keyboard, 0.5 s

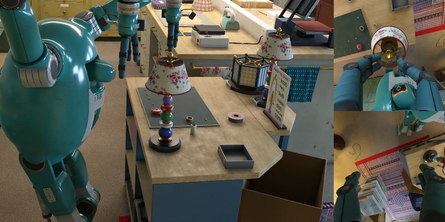R -89 402 1167, 0 100 0, 12 0 99, 126, tips 0 -75 146, 12 74 147, -12 74 147. L 43 457 1577, 0 100 0, -12 0 -99, 36, tips 0 28 146, 12 -26 147, -12 -26 147. Base. Camera 1651, 2 42 91, 100 -6 0

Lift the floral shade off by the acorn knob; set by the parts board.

L> f39 x9 thumb 0 -5 0 index 0 4 0 middle 0 4 0
